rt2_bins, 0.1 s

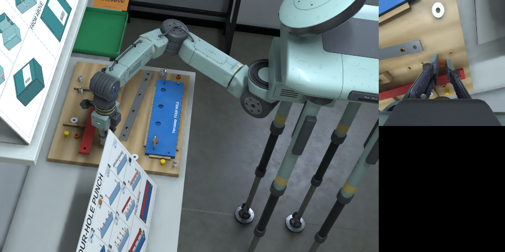R 713 163 896, 1 0 -100, 34 94 1, 16. Base. Camera 483 1234 2311, -2 -64 -77, -99 -9 10

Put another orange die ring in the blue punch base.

0 119 121 130 128 128 106 236 128 128 128
